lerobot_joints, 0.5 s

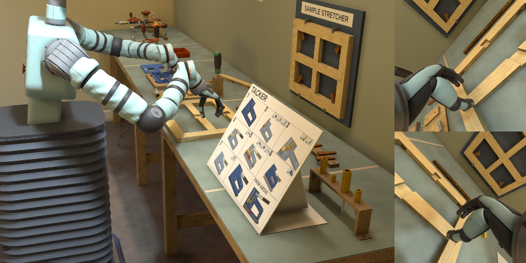R joints 53 28 -36 98 55 -105 81, 578 -98 73, 0 1 -100, 100 3 0, 42, tips 13 12 104, 18 66 105, 3 67 105. L joints 60 50 -53 103 64 -91 90, 573 173 74, 0 2 -100, -100 -2 0, 42, tips 13 -12 104, 18 -66 105, 4 -67 105. Torso joints 211. Base. Camera 33 -1716 693, 27 89 -37, 96 -29 0
{"right_j1.pos": 52.6, "right_j2.pos": 28.3, "right_j3.pos": -35.7, "right_j4.pos": 97.5, "right_j5.pos": 55.1, "right_j6.pos": -104.6, "right_j7.pos": 81.5, "right_grip.pos": 52, "right_thumb_x.pos": 12.8, "right_thumb_y.pos": 12.2, "right_thumb_z.pos": 104.4, "right_index_x.pos": 18.1, "right_index_y.pos": 66.2, "right_index_z.pos": 105.3, "right_middle_x.pos": 3.2, "right_middle_y.pos": 66.7, "right_middle_z.pos": 104.8, "left_j1.pos": 60.3, "left_j2.pos": 50.5, "left_j3.pos": -52.9, "left_j4.pos": 103.2, "left_j5.pos": 63.5, "left_j6.pos": -91.0, "left_j7.pos": 90.0, "left_grip.pos": 52, "left_thumb_x.pos": 13.1, "left_thumb_y.pos": -12.0, "left_thumb_z.pos": 104.2, "left_index_x.pos": 18.1, "left_index_y.pos": -66.3, "left_index_z.pos": 105.2, "left_middle_x.pos": 3.5, "left_middle_y.pos": -66.5, "left_middle_z.pos": 105.3, "t1.pos": 210.9, "forward.pos": 0.0, "left.pos": 0.0, "turn_left.pos": 0.0}

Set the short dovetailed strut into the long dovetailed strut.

{"right_j1.pos": 52.5, "right_j2.pos": 28.3, "right_j3.pos": -35.7, "right_j4.pos": 97.5, "right_j5.pos": 55.1, "right_j6.pos": -104.5, "right_j7.pos": 81.4, "right_grip.pos": 52, "right_thumb_x.pos": 12.8, "right_thumb_y.pos": 11.9, "right_thumb_z.pos": 104.4, "right_index_x.pos": 18.1, "right_index_y.pos": 66.2, "right_index_z.pos": 105.3, "right_middle_x.pos": 3.2, "right_middle_y.pos": 66.8, "right_middle_z.pos": 104.8, "left_j1.pos": 64.0, "left_j2.pos": 53.4, "left_j3.pos": -50.0, "left_j4.pos": 100.8, "left_j5.pos": 70.2, "left_j6.pos": -93.2, "left_j7.pos": 87.9, "left_grip.pos": 52, "left_thumb_x.pos": 13.1, "left_thumb_y.pos": -12.1, "left_thumb_z.pos": 104.2, "left_index_x.pos": 18.0, "left_index_y.pos": -66.7, "left_index_z.pos": 105.1, "left_middle_x.pos": 3.6, "left_middle_y.pos": -66.6, "left_middle_z.pos": 105.2, "t1.pos": 210.9, "forward.pos": -0.1, "left.pos": 0.0, "turn_left.pos": 0.0}
